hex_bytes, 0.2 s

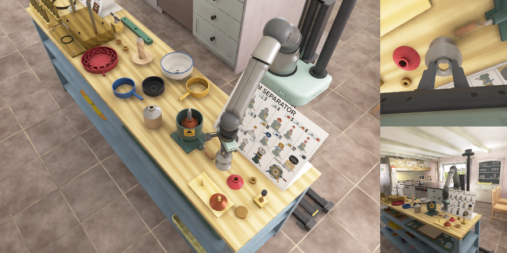R 153 1152 734, 0 100 0, -31 0 95, 27. Base. Camera 2049, 0 80 60, 100 0 0

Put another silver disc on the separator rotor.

8358725C0800800800FFF800800800
